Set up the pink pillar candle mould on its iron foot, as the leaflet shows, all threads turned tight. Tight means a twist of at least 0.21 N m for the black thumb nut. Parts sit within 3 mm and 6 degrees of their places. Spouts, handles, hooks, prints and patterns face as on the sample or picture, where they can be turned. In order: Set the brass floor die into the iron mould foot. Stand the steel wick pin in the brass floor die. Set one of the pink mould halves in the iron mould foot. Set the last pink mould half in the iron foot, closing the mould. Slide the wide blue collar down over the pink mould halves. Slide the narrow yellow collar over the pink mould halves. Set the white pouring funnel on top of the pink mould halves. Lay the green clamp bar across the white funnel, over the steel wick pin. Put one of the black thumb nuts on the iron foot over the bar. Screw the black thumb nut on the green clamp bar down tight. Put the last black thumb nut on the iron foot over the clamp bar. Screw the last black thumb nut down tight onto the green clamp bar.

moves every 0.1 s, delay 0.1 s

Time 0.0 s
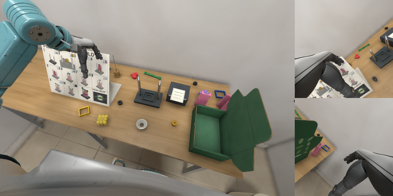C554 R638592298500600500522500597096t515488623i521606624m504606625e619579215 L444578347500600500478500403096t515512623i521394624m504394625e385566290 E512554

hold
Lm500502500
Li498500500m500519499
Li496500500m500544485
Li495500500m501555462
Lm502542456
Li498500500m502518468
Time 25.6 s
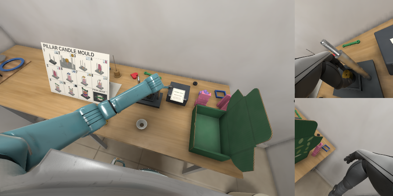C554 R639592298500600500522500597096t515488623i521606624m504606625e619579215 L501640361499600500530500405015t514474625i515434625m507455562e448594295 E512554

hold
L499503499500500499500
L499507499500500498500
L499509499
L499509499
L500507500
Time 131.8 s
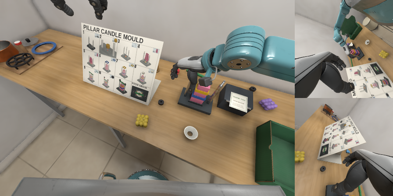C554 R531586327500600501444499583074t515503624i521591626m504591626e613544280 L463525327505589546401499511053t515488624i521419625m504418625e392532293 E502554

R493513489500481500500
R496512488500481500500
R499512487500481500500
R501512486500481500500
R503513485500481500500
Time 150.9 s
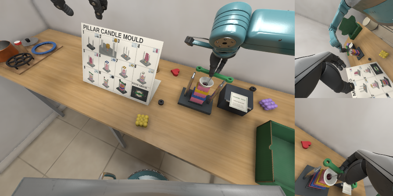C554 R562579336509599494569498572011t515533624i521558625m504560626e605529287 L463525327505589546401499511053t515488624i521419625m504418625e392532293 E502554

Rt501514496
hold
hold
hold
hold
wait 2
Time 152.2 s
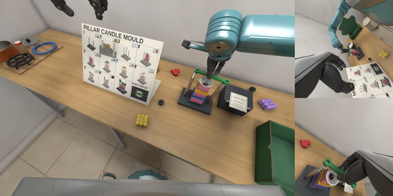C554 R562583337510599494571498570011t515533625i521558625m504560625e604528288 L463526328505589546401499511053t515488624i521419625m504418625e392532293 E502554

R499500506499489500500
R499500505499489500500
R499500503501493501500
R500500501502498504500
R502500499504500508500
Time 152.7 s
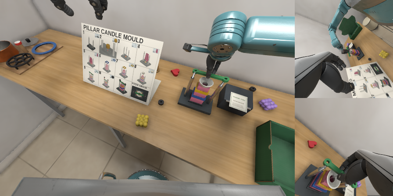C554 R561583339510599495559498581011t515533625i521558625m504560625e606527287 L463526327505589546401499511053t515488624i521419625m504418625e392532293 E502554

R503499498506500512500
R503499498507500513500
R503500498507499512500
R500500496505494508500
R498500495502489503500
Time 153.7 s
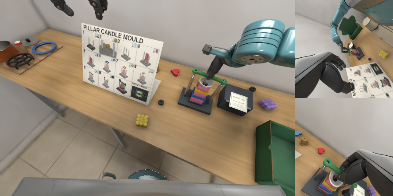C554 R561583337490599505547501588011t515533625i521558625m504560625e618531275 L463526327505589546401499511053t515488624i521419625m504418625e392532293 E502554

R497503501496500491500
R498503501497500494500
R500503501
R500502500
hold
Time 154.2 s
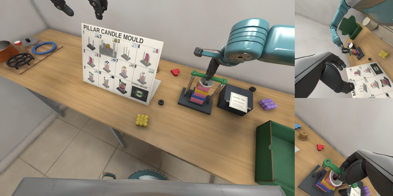C554 R561584337499600500546500589011t515533625i521558625m504560625e614531279 L463526327505589546401499511053t515488624i521419625m504418625e392532293 E502554

hold
hold
hold
R500506500
R500512500
R500513500
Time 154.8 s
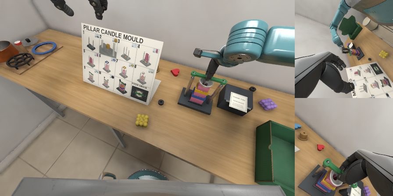C554 R560585337499600500546500589011t515533625i521558625m504560625e613531280 L463526327505589546401499511053t515488624i521419625m504418625e392532293 E502554

R500509500
R500504500
R500502500
hold
hold
Rt501512497i500494498m500496499
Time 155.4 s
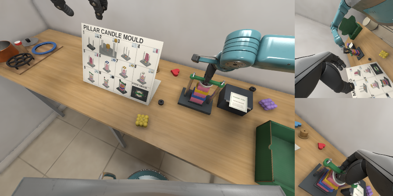C554 R560589337499600500546500589012t515532625i521559625m504560625e613533280 L463526327505589546401499511053t515488624i521419625m504418625e392532293 E502554

R500501500t500504499i500498499m500498499
R500500500t500499500i500501500m500501500
Rt500499500i500501500m500501500
Rt500498500i500502500m500502500
Rt500498500i500502500m500502500
Rt500495500i500506500m500506500
Rm500505500
hold
Rt501499499i500502500
hold
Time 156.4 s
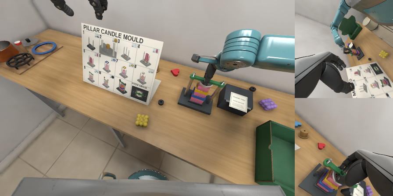C554 R560589337499600500546500589025t514526625i521566625m504567625e613533280 L463526327505589546401499511053t515488624i521419625m504418625e392532293 E502554

Rt501501500
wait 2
R500490500
R500479500t500497500i500503500m500502500
R502468500t500492500i500508500m500508500
R508464501499499500500t500490500i500510500m500510500
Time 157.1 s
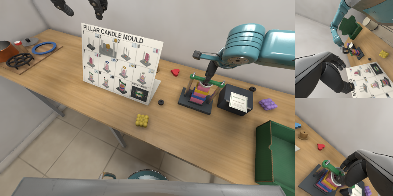C554 R560585337499600500546500589026t515527625i521567625m504567625e614531280 L463526327505589546401499511053t515488624i521419625m504418625e392532293 E502554

R523473505500496500500
R539488509500492500500
R547506511500491500500e524505468
R548519510500491500500
R547526510500491499500
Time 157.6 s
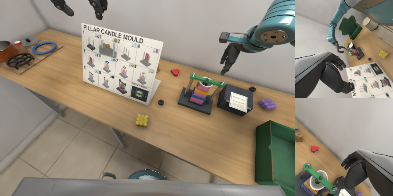C554 R574576340499600500538501592045t515517625i521577625m504577625e621529269 L463526327505589546401499511053t515488624i521419625m504418625e392532293 E502554

R547528510500491499500
R547527510500491500500
R547527510501491500500
R547527510501491500500
R546527510500491500500
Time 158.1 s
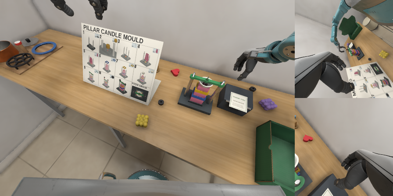C554 R599590345500600499522501597045t515517625i521577625m504577625e628536257 L463526327505589546401499511053t515488624i521419625m504418625e392532293 E502554

R546527510500491500500
R547527510501491499500
R547527510501491499500e497504508
R547526510500491499500e494507513
R546525511500491499500
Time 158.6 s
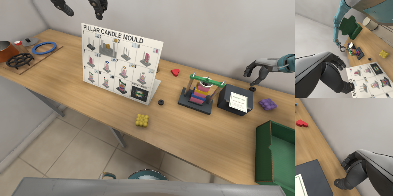C554 R623604350500600499506501600045t515517625i521577625m504577625e628540256 L463526327505589546401499511053t515488624i521419625m504418625e392532293 E502554

R544526510500491500500
R537520508501493499500
R527515505501495499500
R514508503
R505503501
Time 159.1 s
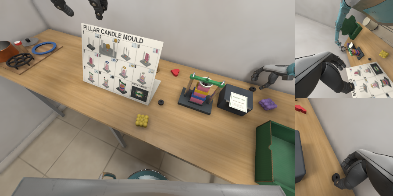C554 R644615355500600500493500600045t515517625i521577625m504577625e622548267 L463526327505589546401499511053t515488624i521419625m504418625e392532293 E502554

hold
hold
hold
R500506500
R500513500
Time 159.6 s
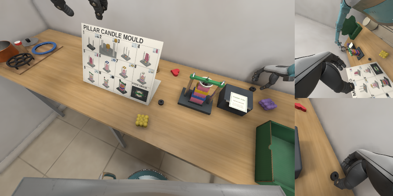C554 R645616355500600500492500600045t515517625i521577625m504577625e621549269 L463526327505589546401499511053t515488624i521419625m504418625e392532293 E502554

R500518501
R500519501
R500518500
R500515500
R500509500
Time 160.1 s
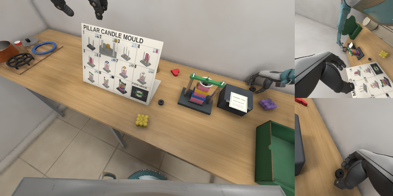C554 R645625355500600500492500600045t515517625i521577625m504577625e618554271 L463526327505589546401499511053t515488624i521419625m504418625e392532293 E502554

hold
hold
Rt500505500i500498500m501497500
Rt500507500i500495500m501495500
Rm500495500
Rt500505500i500496500m500495500
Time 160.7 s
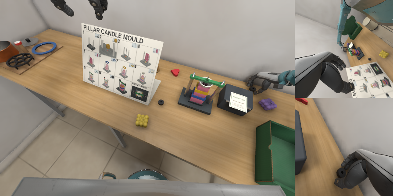C554 R645627355500600500492500600040t515520625i521575625m504575625e617556272 L463526327505589546401499511053t515488624i521419625m504418625e392532293 E502554

Rt500505500i500496500m500495500
Rt500505500i500496500m500495500
Rt500505500i500496500m500495500
Rt500505500i500496500m500495500
Rt500500499i500501500m500495500
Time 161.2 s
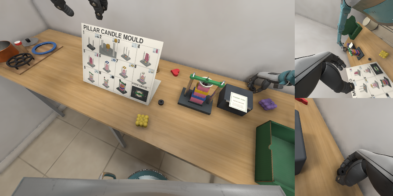C554 R645627355500600500492500600026t515527625i521569625m504567625e617556272 L463526327505589546401499511053t515488624i521419625m504418625e392532293 E502554

Rt500507498i500497499m500498499
Rt501515496i500492498m500497498
Rt501518495i499490498m500496498
Rt501516495m500495498
Ri499490497
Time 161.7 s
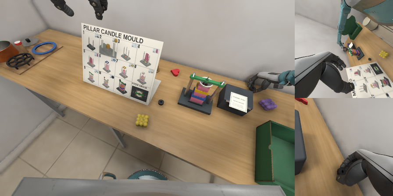C554 R645627355500600500492500600023t516530624i521568625m504566625e617556272 L463526327505589546401499511053t515488624i521419625m504418625e392532293 E502554

Ri500489497m500494498
hold
hold
R500491500t500512497i499492498m501495498
R499479500500499500500
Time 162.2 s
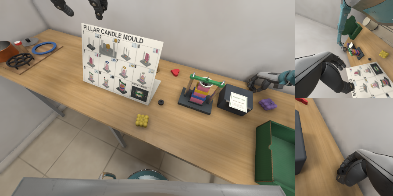C554 R645627355500600500492500600022t516530624i522568625m503566625e617556272 L463526327505589546401499511053t515488624i521419625m504418625e392532293 E502554

R496466498500496500500
R491461497500493501500e514476486
R484465494500488501500
R478474492500484500500
R476481491500481500500t500514496i500491498
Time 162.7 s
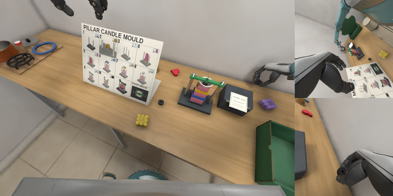C554 R641611354500600500482500598023t516529624i521568625m504566625e623546266 L463526327505589546401499511053t515488624i521419625m504418625e392532293 E502554

R475484491500481500500t500515495i500490497
R475485491500481501500t501516495i500489497m500494498
R475485491500481501500t501517495
R475485491500481500500t501518495i499489497
R475486491500481500500t501515496i499491498
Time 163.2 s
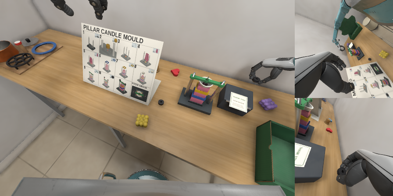C554 R628602349500600500450500587022t515530624i522567625m504566625e626543262 L463526327505589546401499511053t515488624i521419625m504418625e392532293 E502554

R476486491499481500500t501512497i499492498m501495498
R476485491499481500500
R475485491500481500500
R475485491500481501500
R475485491499481501500e497493506
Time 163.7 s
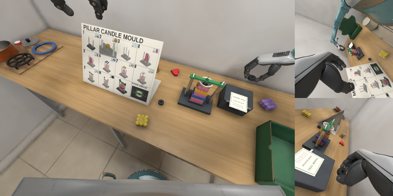C554 R615594345501600500424500564023t515529624i521568625m504566625e626542261 L463526327505589546401499511053t515488624i521419625m504418625e392532293 E502554

R475485492499481500500
R475485492500481500500
R475486491500481500500t501514496
R475486491500481500500i499491498
R475485491500481500500t501515496
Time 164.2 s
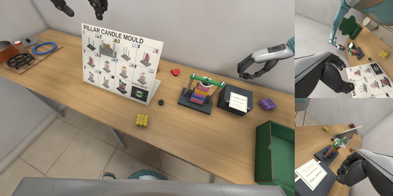C554 R602587340501600500406500535023t515529624i521568625m504566625e625539265 L463526328505589546401499511053t515488624i521419625m504418625e392533293 E502554

R475485491499481500500
R476485491499481500500i500490497
R475485492500481501500t501516495
R475485491500481501500m500494498
R475486491500481500500e492492512
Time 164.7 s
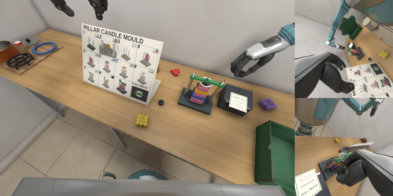C554 R589579336500600501400500500023t515529624i521567625m504566625e622538270 L463526328505589546401499511053t515488624i521419625m504418625e392532293 E502554

R476487491500482500500
R477492492499482500500
R479501492499484500500t501512497i499492498m500495499
R486513495500490500500
R494520498500496500500
